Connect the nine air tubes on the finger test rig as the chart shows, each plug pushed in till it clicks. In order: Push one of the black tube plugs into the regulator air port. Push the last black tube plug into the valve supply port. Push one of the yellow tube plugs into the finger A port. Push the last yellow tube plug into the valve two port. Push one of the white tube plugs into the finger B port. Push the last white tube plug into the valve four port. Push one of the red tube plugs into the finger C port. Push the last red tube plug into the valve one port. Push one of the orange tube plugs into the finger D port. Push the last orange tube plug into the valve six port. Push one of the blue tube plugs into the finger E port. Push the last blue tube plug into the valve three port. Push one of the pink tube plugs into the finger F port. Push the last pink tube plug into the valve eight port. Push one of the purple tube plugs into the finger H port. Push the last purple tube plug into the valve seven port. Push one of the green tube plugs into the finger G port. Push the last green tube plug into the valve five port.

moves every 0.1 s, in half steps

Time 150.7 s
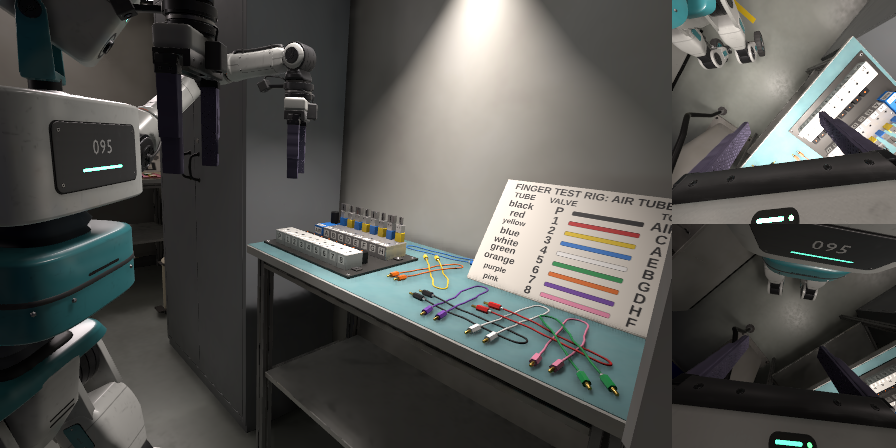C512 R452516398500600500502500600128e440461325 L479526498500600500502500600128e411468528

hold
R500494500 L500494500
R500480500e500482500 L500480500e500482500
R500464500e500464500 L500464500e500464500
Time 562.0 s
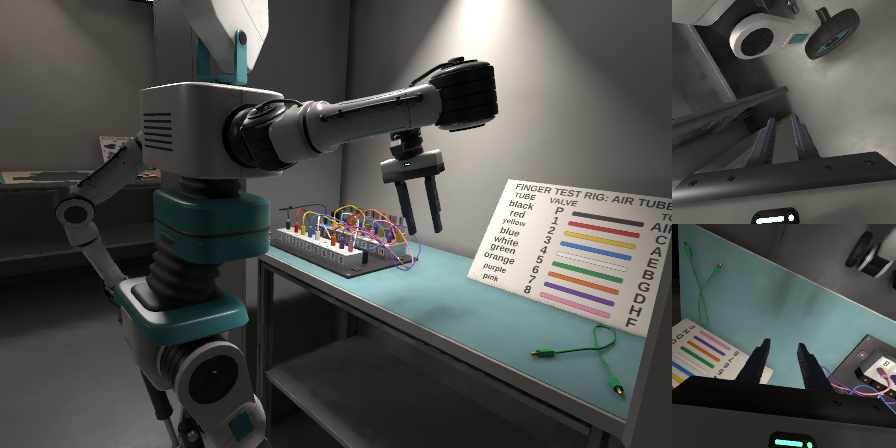C512 R558553472527596498419524553050e546487398 L380678547549585517418552477030e340553501

R565506436513510529500
R559508439521512524500
R556506445526512517500
R561508449528510513500
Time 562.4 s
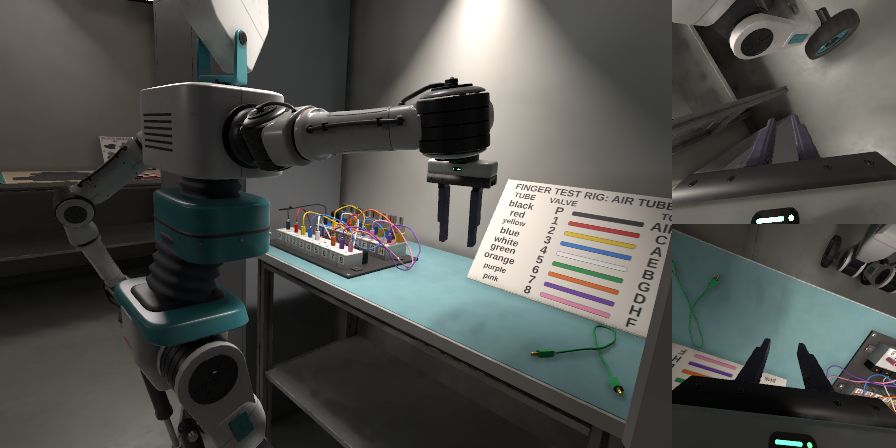C512 R572554458508599512421499562050e538497382 L380678547549585517418552477030e340553501

R563510453527508509500
R543506471517506504500
hold
hold
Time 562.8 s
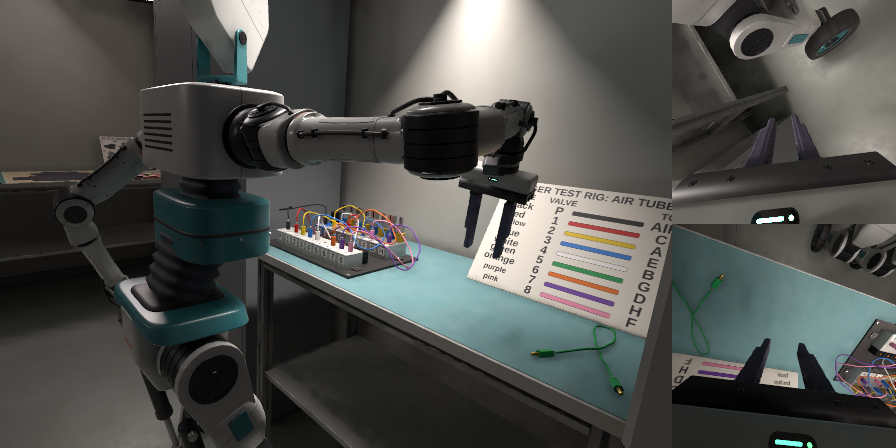C512 R581555452503597525424486564050e534501376 L380678546549585517418552477030e340553501

hold
R537504474502498500500
R572510445502494500500
R576516425494490499500
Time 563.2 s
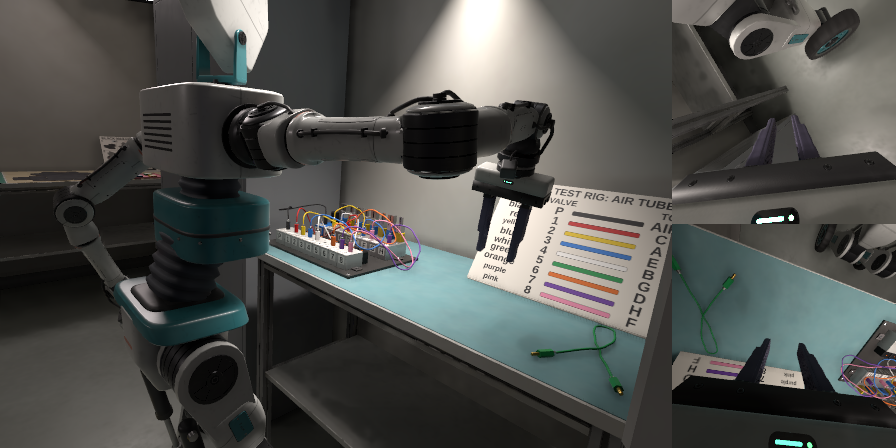C512 R589556446503597526423486562050e534501376 L380678547549585517418552477030e340553501

R562516412484486498500
R544516408474484499500
R530516408468482502500
R521514417466482504500e512482521
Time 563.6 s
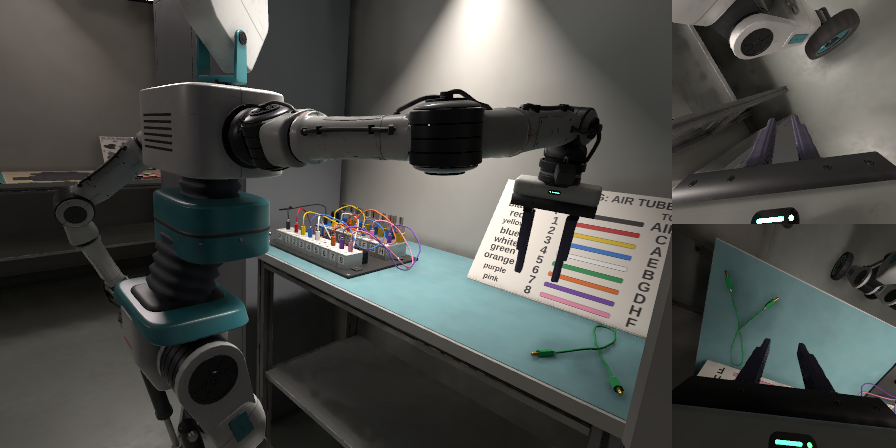C512 R599560427500600510416495554050e536500379 L380678547549585517418552477030e340553501

R516510428466482506500e519478526
R517504440467484508500e524480535
R518506450467486512500e527484545
R519506454467486512500
